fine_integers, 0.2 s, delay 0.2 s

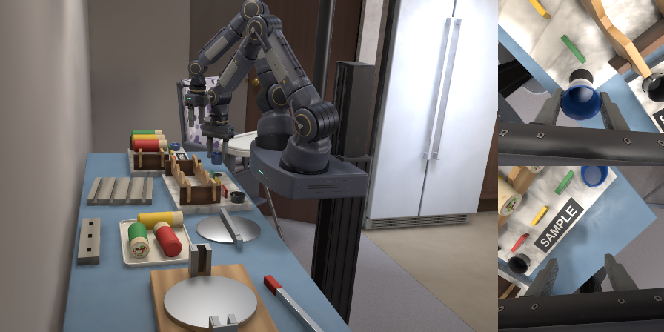R 322 -404 171, 0 0 -100, -68 -74 0, 65. L 285 -154 98, 0 1 -100, 74 -68 -1, 51. Base. Camera 668 1553 590, -27 -92 -29, -96 27 6
32225,-40403,17090,29262,-11370,-9,6500,28541,-15362,9799,-28684,-12572,-85,5082,0,0,0

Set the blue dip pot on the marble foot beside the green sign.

32232,-40358,17104,29256,-11368,-8,6500,28479,-15277,6908,-28724,-12646,-42,4812,-1,-16,-1
